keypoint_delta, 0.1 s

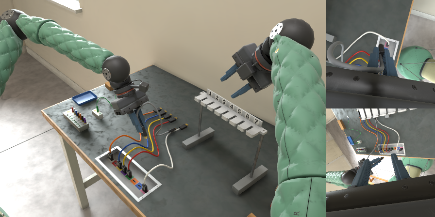R 186 393 654, -42 80 42, 49 59 -64, 45. L -74 589 712, 36 88 -32, -70 3 -71, 10. Camera 818, 0 58 81, 100 0 0

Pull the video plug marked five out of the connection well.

R488497506481470511475484522 L498467518534478485519478472
